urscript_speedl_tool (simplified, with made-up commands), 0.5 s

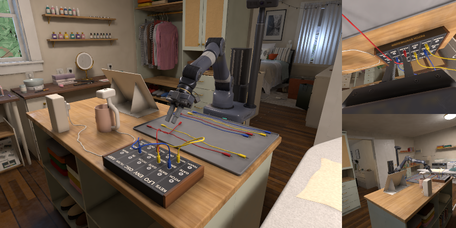R -2 323 816, -41 78 -46, 74 0 -67, 23. Base. Camera 470, 0 34 94, 100 1 0

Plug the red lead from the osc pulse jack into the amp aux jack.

speedl(in_tool([0.222, -0.040, -0.133, 0.00, 1.06, -0.32]), a=5)
rq_move(201)
set_base([0.000, 0.000, 0.000])
